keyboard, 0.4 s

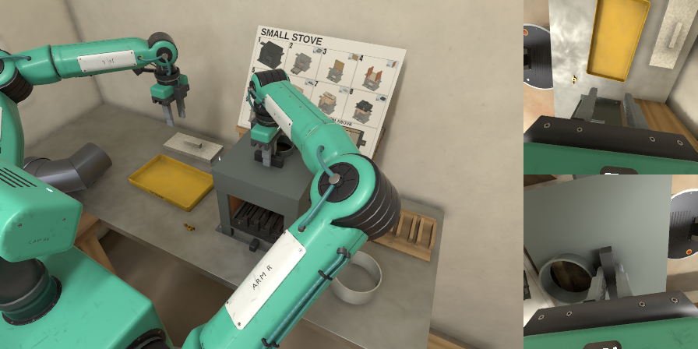R 17 547 666, 0 100 0, -46 0 -89, 16. L -263 533 847, -1 100 -1, 45 1 89, 44. Camera 1581, 0 67 74, 100 1 0

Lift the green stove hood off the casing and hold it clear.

R> d1 r25 w1 x16
